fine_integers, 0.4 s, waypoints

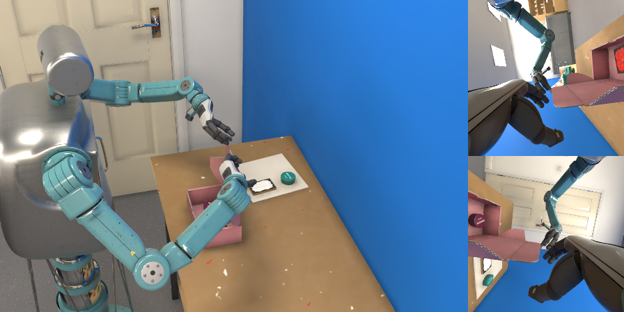R 542 -101 1074, 70 51 -50, -41 86 30, 62, tips 15 9 124, 21 85 125, 5 85 125. L 543 92 1074, 69 -52 -50, 42 86 -30, 62, tips 15 -8 124, 21 -86 125, 4 -85 125. Base. Camera 146 -1442 2183, 21 77 -60, 97 -26 0
54226,-10118,107374,-2947,21287,5860,6157,1536,880,12414,2114,8541,12524,454,8532,12523,54276,9196,107411,3106,21308,-5897,6210,1518,-848,12429,2131,-8570,12547,448,-8546,12545,0,0,0

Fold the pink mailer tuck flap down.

57301,-9524,107024,-3736,19366,5921,6155,1570,857,12412,2111,8546,12521,427,8467,12537,57436,8672,107078,3789,19359,-5945,6239,1524,-812,12429,2107,-8533,12468,451,-8551,12540,5,20,0
